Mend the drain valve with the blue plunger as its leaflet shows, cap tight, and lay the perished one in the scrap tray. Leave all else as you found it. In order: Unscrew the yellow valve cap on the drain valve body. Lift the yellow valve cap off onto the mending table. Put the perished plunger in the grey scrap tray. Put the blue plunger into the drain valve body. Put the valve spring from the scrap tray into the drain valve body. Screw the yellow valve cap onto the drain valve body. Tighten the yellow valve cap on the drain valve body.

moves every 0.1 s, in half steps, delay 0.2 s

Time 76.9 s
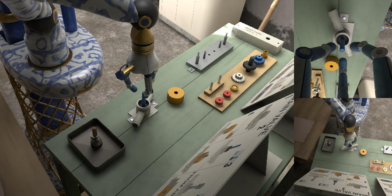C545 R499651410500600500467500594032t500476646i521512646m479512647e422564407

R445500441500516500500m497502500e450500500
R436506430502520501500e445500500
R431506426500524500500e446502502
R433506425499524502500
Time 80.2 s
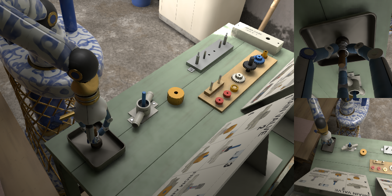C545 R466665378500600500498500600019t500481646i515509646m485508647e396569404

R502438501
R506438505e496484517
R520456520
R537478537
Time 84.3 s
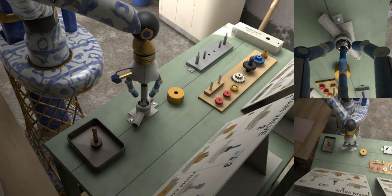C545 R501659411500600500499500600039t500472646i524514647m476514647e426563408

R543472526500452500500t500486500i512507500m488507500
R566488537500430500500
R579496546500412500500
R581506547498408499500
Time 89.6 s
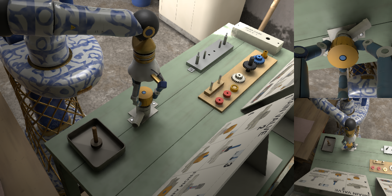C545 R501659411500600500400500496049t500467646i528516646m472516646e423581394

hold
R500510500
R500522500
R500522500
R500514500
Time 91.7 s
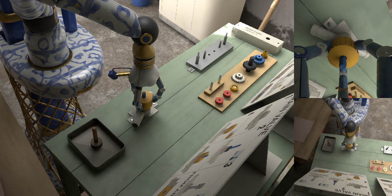C545 R501664411500600499547500588048t500468646i528516646m473516646e429563409

R502502501502612501500
R502502501502612501500e517478535
R502502501503612500500
R500502500503610500500
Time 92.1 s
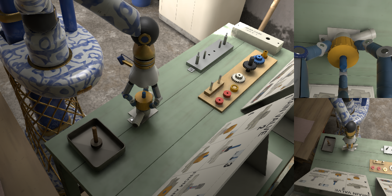C545 R500664411500600499597501524048t500468646i528516646m473516646e433557416

R502502501503610500500
R502502501501612498500e515486529
R502502501501612498500
R502502501503610500500
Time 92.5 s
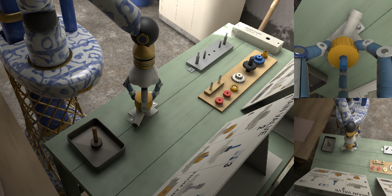C545 R500664411500600500583500445048t500468646i528516646m473516646e436553424

R502502501503610500500
R501502498501610498500
R500502500501610498500e510494522
R502502501503612500500
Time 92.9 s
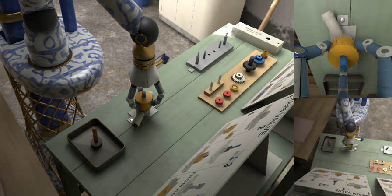C545 R500664411500600500515500401048t500468646i528516646m473516646e440551430

R503502500503612500500
R501502498500612500500
R500502500500610500500
R500502500501610498500
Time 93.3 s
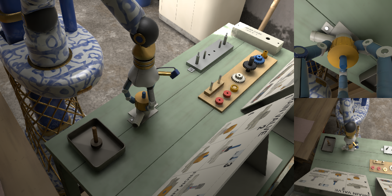C545 R500664411500600500437500423048t500468646i528516646m473516646e442550435

R500502500501610498500e508498515
R500502500503612500500
R501502498502604501500t500516495i480489492m519487492
R501502498500564500500t500505499i493496498m507496498
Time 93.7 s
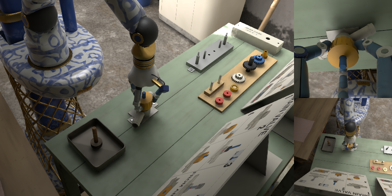C545 R500664411500600500400500495048t500468646i528516646m473516646e445549440

Rt500499500i501500500m500501500e507500514
R500502500t500499500i501500500m499501500
R500502500500492500500t500498500i502501500m499500500
R500500500499456502500t500498500m499500500
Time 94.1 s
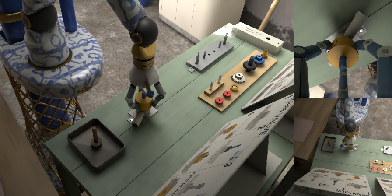C545 R500664411500600500406500533051t500466646i529517646m472517646e447549443

R500498500497416500500t500495500i504502500m496502500
R500498500498396499500m495503500
R500498500498394499500m495503500
R500500500498394499500m497501500
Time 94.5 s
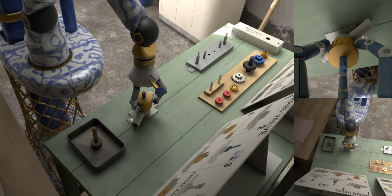C545 R500664411500600500400500492057t500463646i532519646m469518646e446549442

R500500500497394500500m499500500
R500500500497396500500
R500500500499394502500
R500500500500396500500
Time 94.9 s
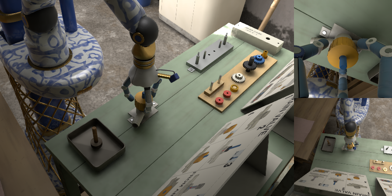C545 R501664411500600499436500423063t500461646i534520646m465520646e444549439

R500500500500396500500
R500500500498394499500
R500500500498396499500e485506474
R500500500498394499500
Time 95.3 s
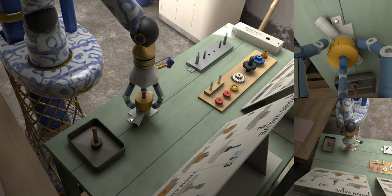C545 R500664411500600500509500400063t500461646i534520646m465520646e442550435

R498500499497394500500
R500500500499394502500
R500500500500396500500
R500500500498396499500e483512467
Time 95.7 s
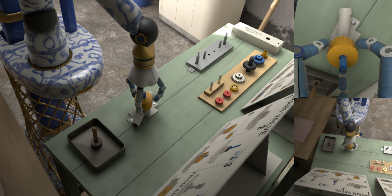C545 R500664411500600499578500437063t500461646i534520646m465520646e439551430

R499500502498394499500
R500500500497396500500
R500500500497396500500
R500500500500396500500
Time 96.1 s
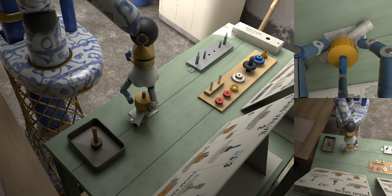C545 R500664411500600500599500511063t500461646i534520646m465520646e436553423

R500500500500394500500
R500500500498394499500e483526462
R500500500498396499500
R500500500498396499500
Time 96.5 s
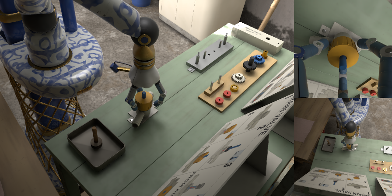C545 R501664411500600500562500578063t500461646i534520646m465520646e433557417

R500500500497394500500
R499500502497394500500
R500500500498394499500e485536461
R500500500498396499500
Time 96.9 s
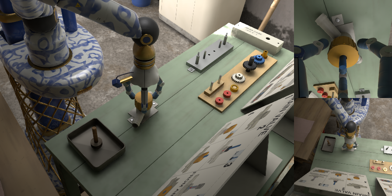C545 R501664411500600500488500599063t500461646i534520646m465520646e429563409

R500500500498396499500
R500500503500394500500e490544465
R500500500500402500500t500502500i498499500m502499500e490550463
R500500497498440499500t500504500i497498500m504498500
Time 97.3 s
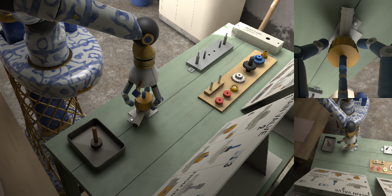C545 R501664411500600500421500561063t500461646i534520646m465520646e426571401

R500500500t500504500
Rt500504500i497498500m504498500
Rt500504500i497498500m504498500
Rt500504500i497498500m504498500
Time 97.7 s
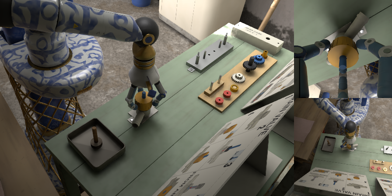C545 R501665411500600500404500528056t500464646i531518646m468518646e425577396

Rt500504500i501501500m504498500
Rt500503499i496498499m504498499
Rt500512496i485491495m514492495
R500500500500508500500t500519492i475485489m524486489
R500500500502544501500t500522492i473484488m526484487
R500500500502582501500t500521492i474485488e504474519
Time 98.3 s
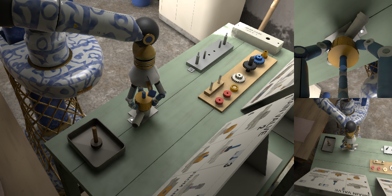C545 R501665411500600500404500529050t500468646i529517646m472517646e425577397

R499500502502602501500
R499500502502606501500
R499500502502606501500e510466529
R499498502502606501500
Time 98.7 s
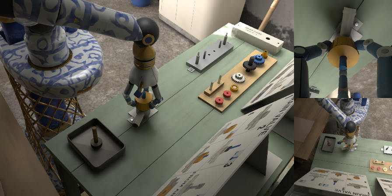C545 R501665411500600500431500572048t500468646i529516646m473516646e426572400

R499500502502606501500
R499500502502606501500
R499500502503604500500e511474530
R499500502503606500500
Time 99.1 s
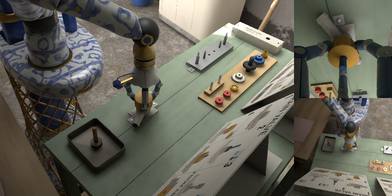C545 R501665411500600499504501600048t500468646i528516646m473516646e429564408

R499500502503606500500
R500500503502606501500
R500500503502604501500e515482531
R502500501503606500500
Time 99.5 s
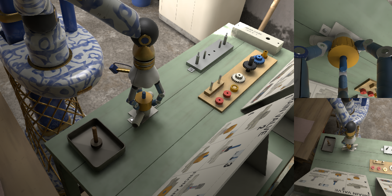C545 R500665411500600500573500568048t500468646i528516646m473516646e432558415

R502500501503606500500
R502500501501604498500
R502500501501606498500
R502500501503606500500e512488523
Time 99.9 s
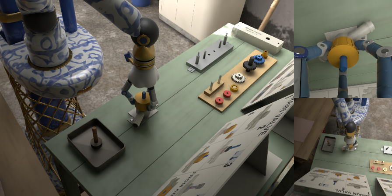C545 R500665411499600500600501496048t500468646i528516646m472515646e436554423

R502500501503606500500
R502500501501604498500
R502498501501604498500
R503500500501606498500
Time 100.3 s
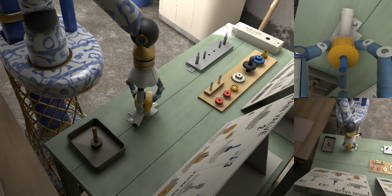C545 R500665411499600500567501426048t500468646i528517646m472516646e439552429

R503500500501606498500i475484488m526486488e510496519
R503498500501606498500
R501500498503606500500
R501500498502604501500
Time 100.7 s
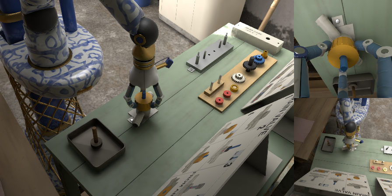C545 R500665411500600500494500400048t500468646i528517646m472516646e442550434

R501498498500604500500
R501498498500606500500
R501500498501606498500
R501500498501604498500e507498514
